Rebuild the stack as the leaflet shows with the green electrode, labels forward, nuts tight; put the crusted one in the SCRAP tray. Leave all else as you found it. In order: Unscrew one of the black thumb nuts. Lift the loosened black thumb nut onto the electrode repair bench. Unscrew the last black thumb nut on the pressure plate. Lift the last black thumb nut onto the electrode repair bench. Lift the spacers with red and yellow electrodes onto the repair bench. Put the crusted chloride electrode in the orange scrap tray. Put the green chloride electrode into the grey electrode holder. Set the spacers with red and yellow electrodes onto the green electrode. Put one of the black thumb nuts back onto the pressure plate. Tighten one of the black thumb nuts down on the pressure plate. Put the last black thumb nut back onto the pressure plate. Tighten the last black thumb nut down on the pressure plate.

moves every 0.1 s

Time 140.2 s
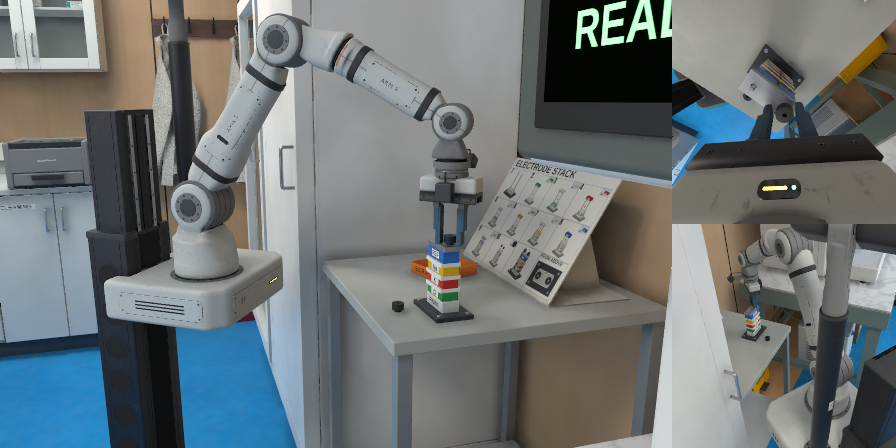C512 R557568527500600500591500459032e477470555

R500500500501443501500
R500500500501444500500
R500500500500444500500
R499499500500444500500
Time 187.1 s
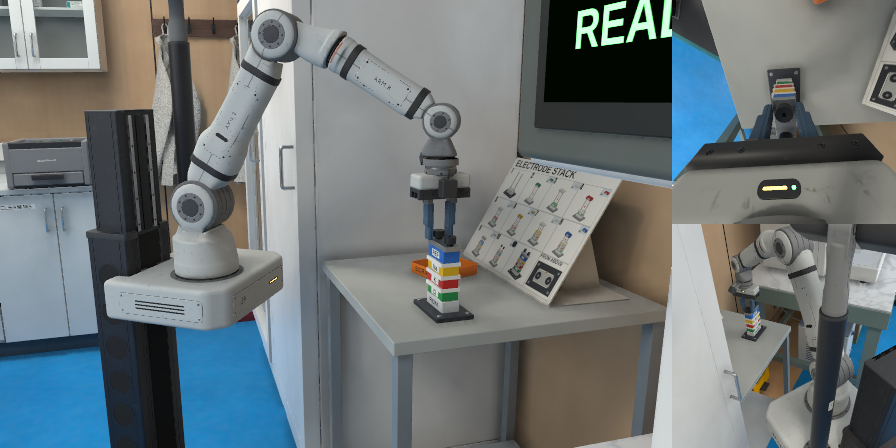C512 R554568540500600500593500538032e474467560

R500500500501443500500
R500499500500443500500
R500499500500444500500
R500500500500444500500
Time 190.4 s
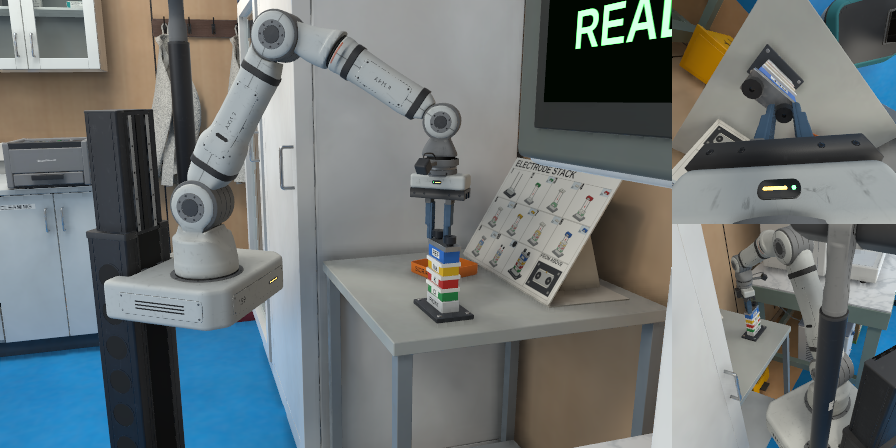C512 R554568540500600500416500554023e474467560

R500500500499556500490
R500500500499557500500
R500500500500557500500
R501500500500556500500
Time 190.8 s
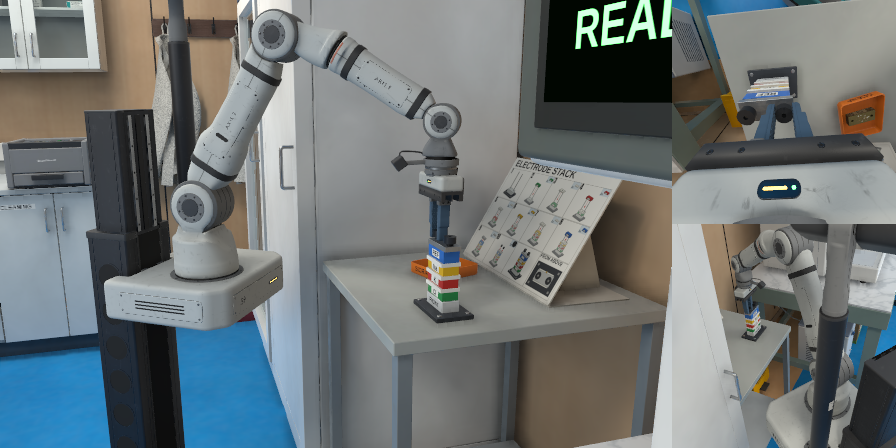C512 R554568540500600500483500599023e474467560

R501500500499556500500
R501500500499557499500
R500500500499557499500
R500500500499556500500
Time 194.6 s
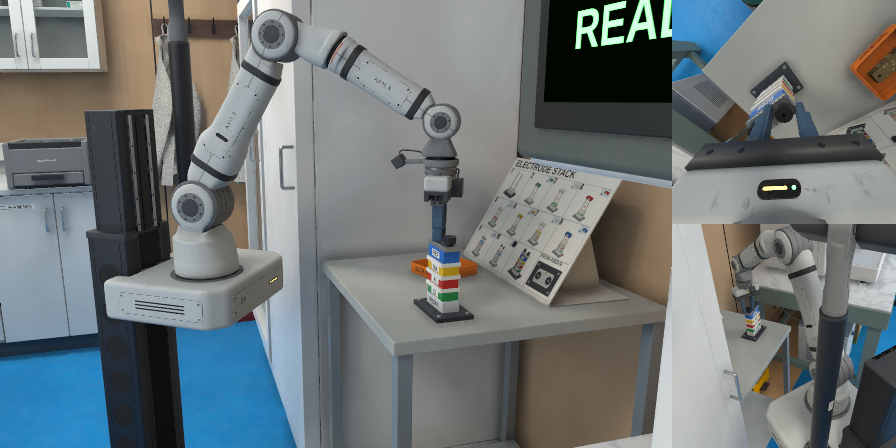C512 R554568540500600500521500598033e474467560

R500500500500444501500
R500500500501444500500
R500500500501445500500
R499499500500445500500
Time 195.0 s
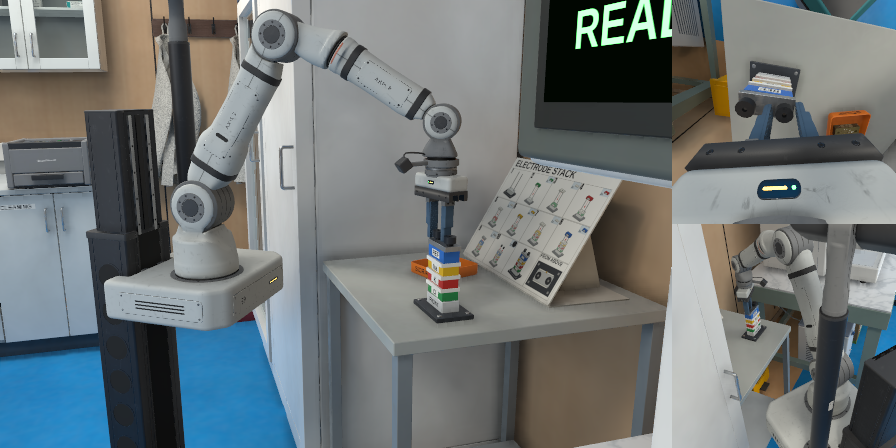C512 R554568540500600500442500582033e474467560

R500500500500445500500
R500500500500445500500
R500500500500445500500
R500500500501445500500
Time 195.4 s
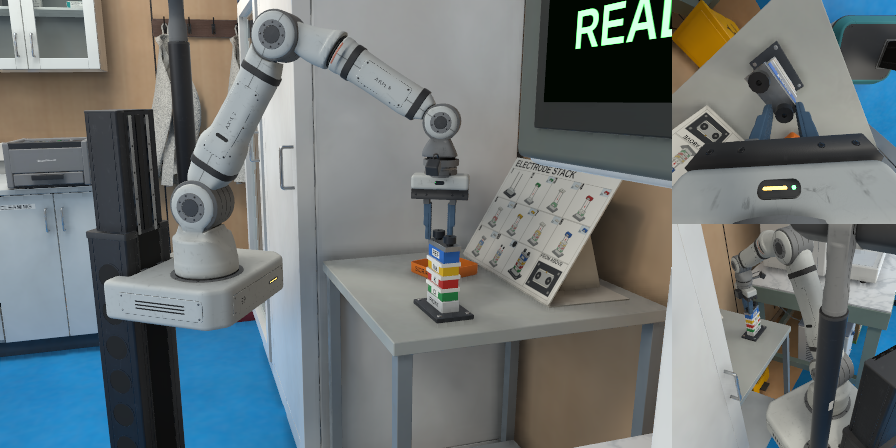C512 R554568540500600500401500514033e474467560

R500499500501445501500
R500500500500445500500
R500500500500445500500
R499500500500449500483
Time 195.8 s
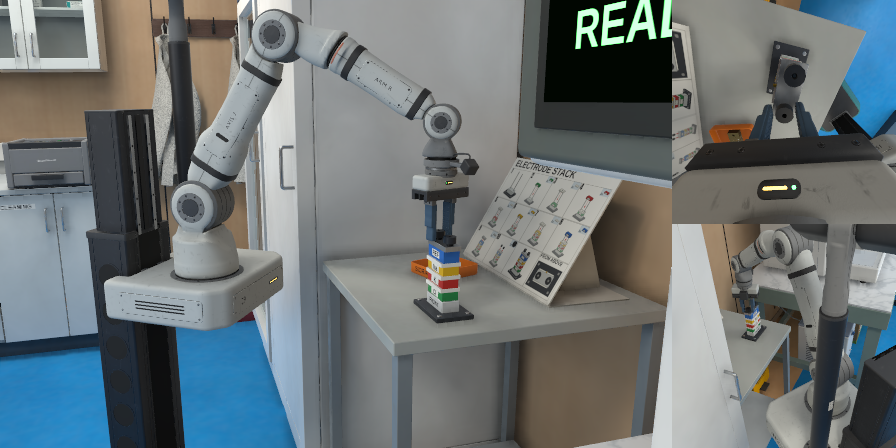C512 R554568540500600500422500438033e474467560

R500500500500466500500
R500500500500486500500
hold
hold
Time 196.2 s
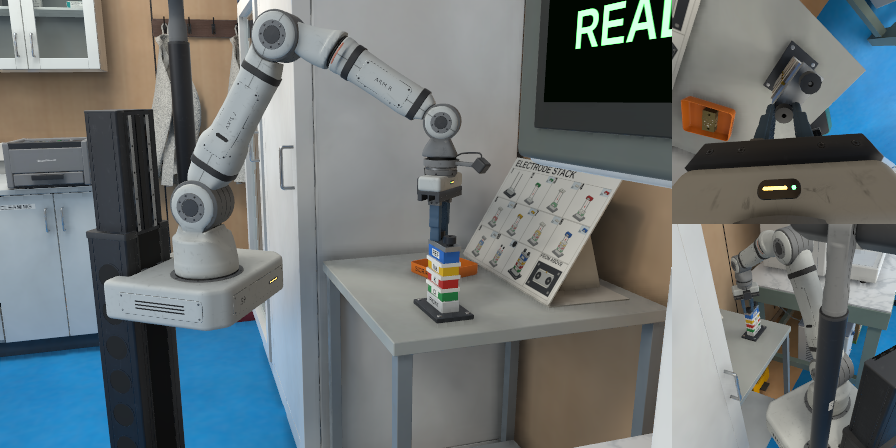C512 R554568540500600500444500417024e474467560

R500499500500500500500
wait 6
R500499500500504500500
R500499500500523500500
R500499500500544500500
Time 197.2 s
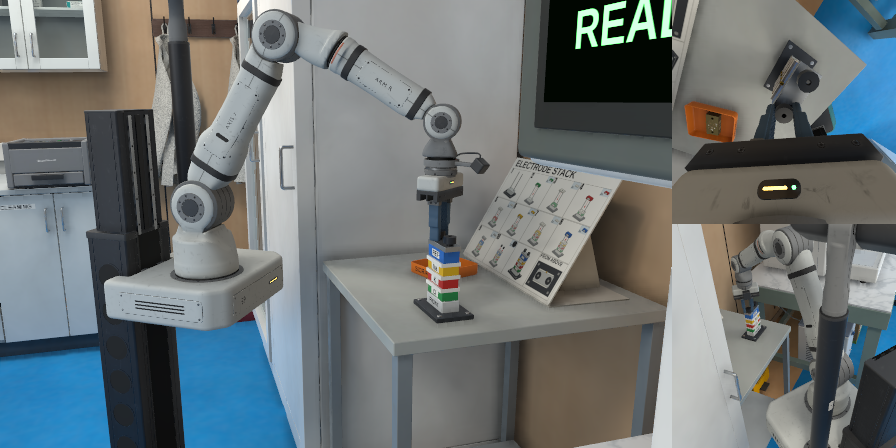C512 R554568540500600500433500425024e474467560

R500499500500554500500
R500499500500556499500
R500499500499556500500
R500499500499556500500
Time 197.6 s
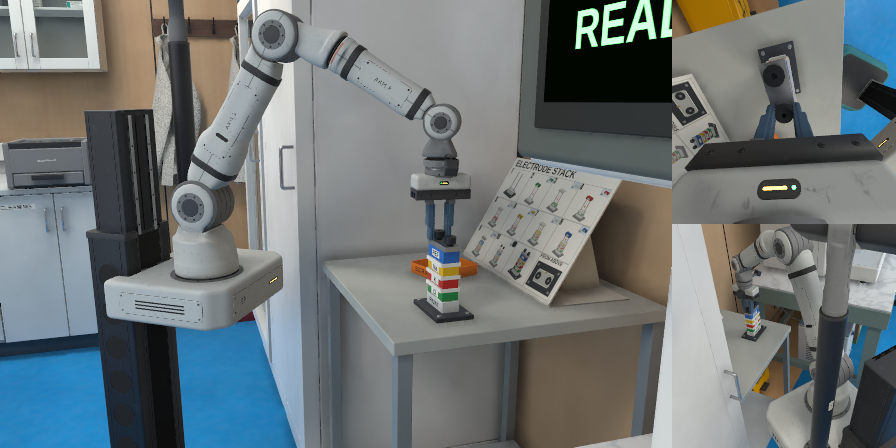C512 R554568540500600500400500497024e474467560

R500499500499556500500
R500499500499556500500
R500499500499556500500
R500499500499557500500
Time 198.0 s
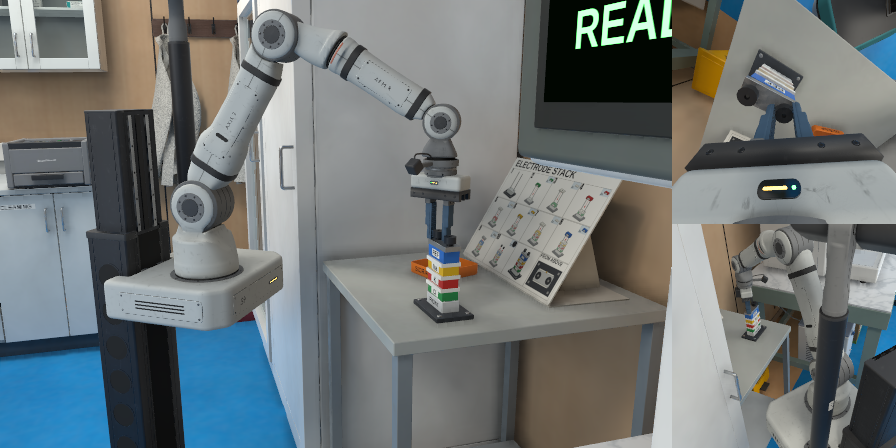C512 R554568540500600500430500571024e474467560

R500499500499557500500
R500499500499557500500
R501499500499556500500
R501499500499556500500
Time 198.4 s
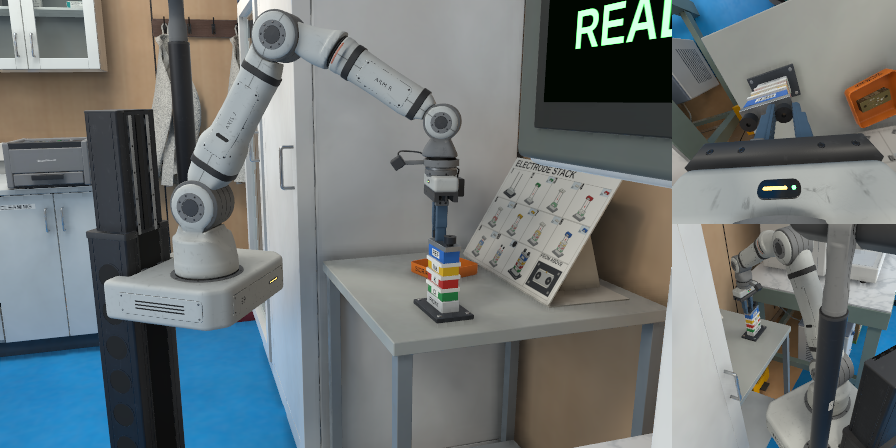C512 R554568540499600500506500600023e474467560

R500499500500557499490
R500499500499558499500
R500499500499558500500
R500499500500558500500
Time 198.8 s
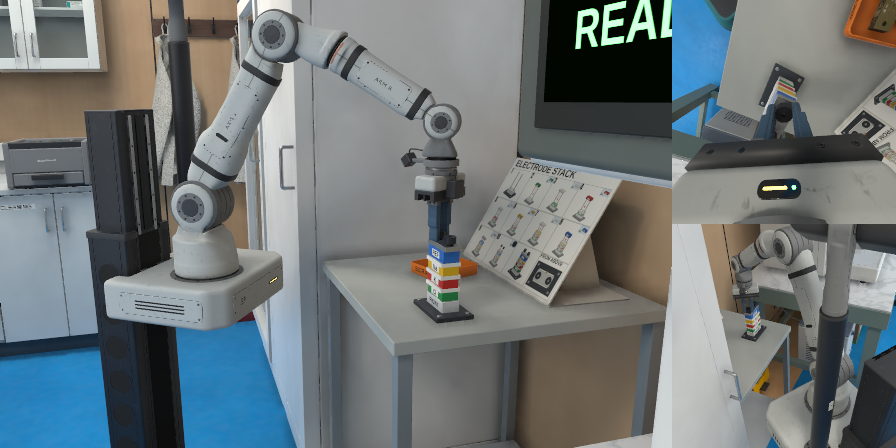C512 R554568540500600500576500565023e474467560

R500499500499559500500
R500499501499555500490
R500499501500535500500
R500500500500514500500
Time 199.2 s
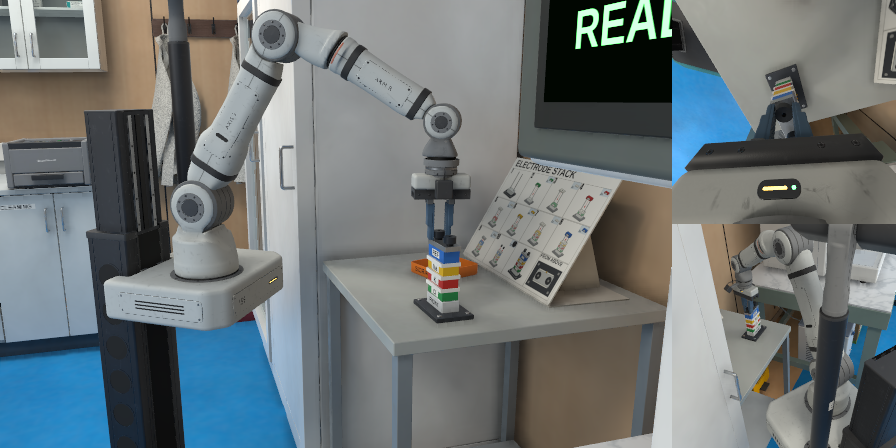C512 R554568540500600500600500500023e474467560

hold
hold
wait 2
R500500500500501500514
hold
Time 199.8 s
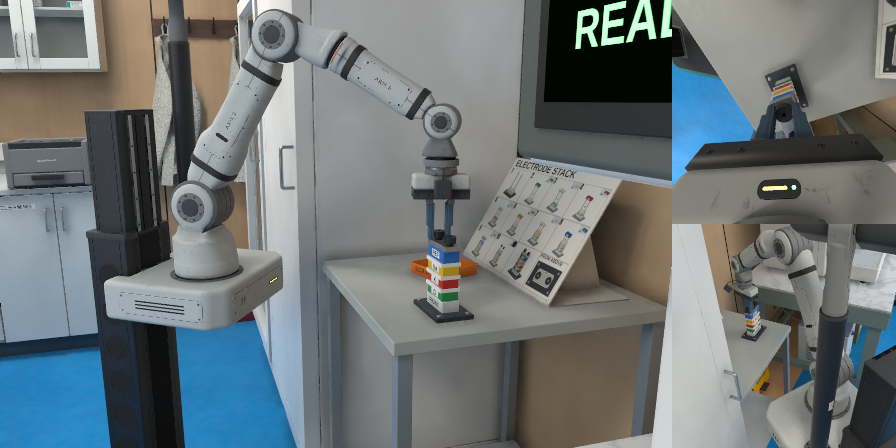C512 R554568540500600500600500497023e474467560

hold
hold
hold
hold
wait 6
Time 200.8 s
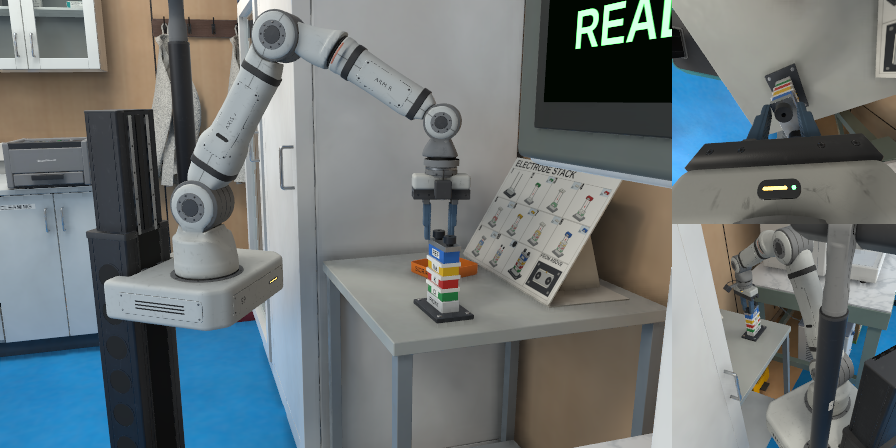C512 R554568540500600500600500496037e474467560

R500490500
R498479501500500500540
R492469502500500500540
R485464504500500500540
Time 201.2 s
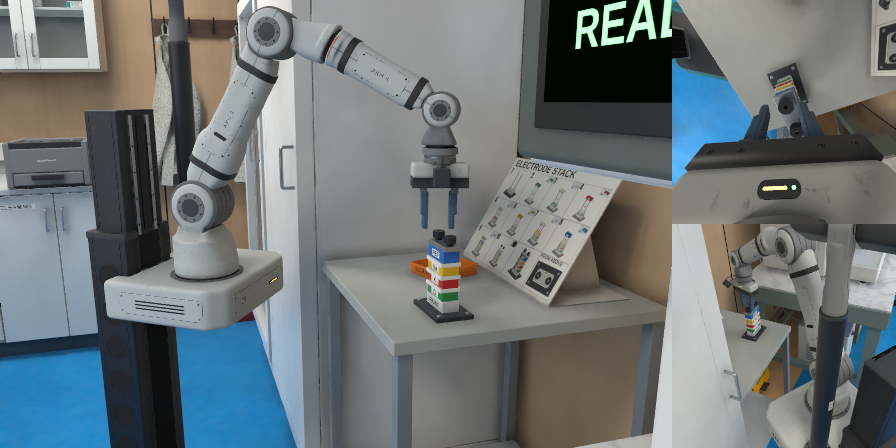C512 R552560540500600500600500496046e470465561

R483469504500500500540
R485478504500500500535
R492489502
hold
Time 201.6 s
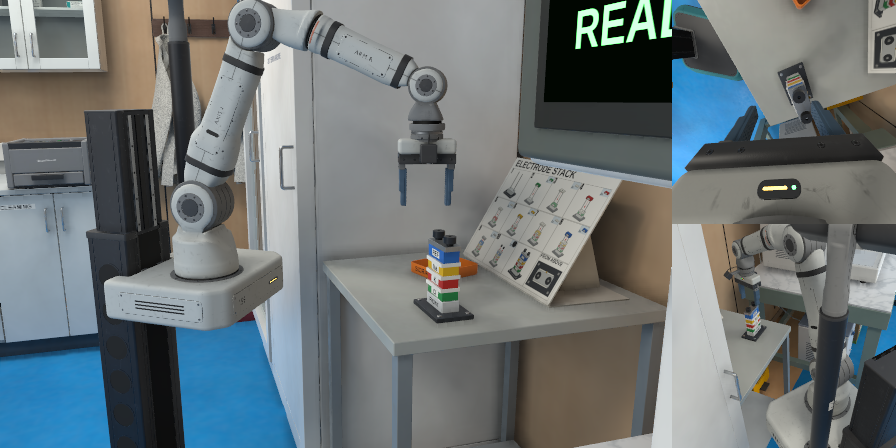C512 R547550542500600500600500496082e462461563

hold
hold
hold
hold
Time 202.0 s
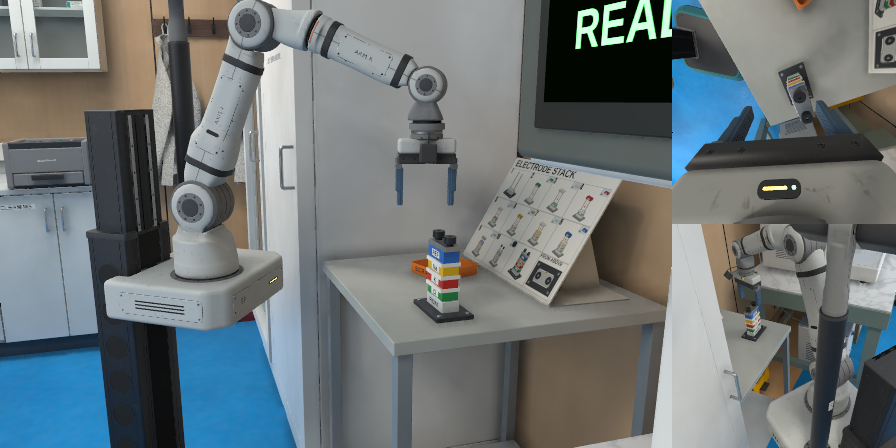C512 R546550542500600500600500496090e462461563

hold
hold
hold
hold
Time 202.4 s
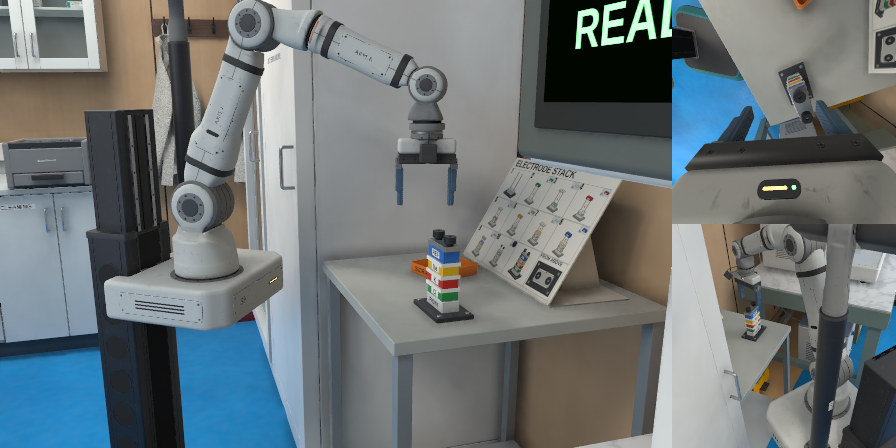C512 R547550542500600500600500496090e462461563

done
